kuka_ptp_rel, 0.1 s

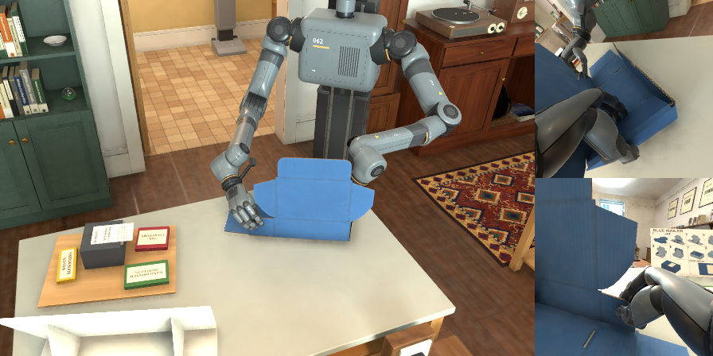R joints 28 14 -13 71 65 -41 -10, 698 -65 854, 11 68 -73, 92 21 32, 0, tips 17 38 123, 24 52 124, 6 50 122, -13 47 120. L joints 38 46 -44 94 72 -71 -35, 571 164 853, -4 21 -98, -24 95 21, 56, tips 17 -10 124, 27 -83 125, 6 -82 125, -13 -40 67. Torso joints 684. Base. Camera 1755 355 1829, -76 -28 -58, -36 93 1

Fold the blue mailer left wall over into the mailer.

L: PTP_REL {A1 -0.17, A2 0.19, A3 0.09, A4 0.19, A5 0.05, A6 0.02, A7 -0.06}
L: GRIP(22.2)
L: SET_thumb({thumb_x 1.0, thumb_y -14.7, thumb_z -4.0})
L: SET_index({index_x -0.5, index_y 7.6, index_z -1.5})
L: SET_middle({middle_x 0.0, middle_y 6.7, middle_z -2.1})
L: SET_ring({ring_x 0.2, ring_y 0.2, ring_z -2.1})
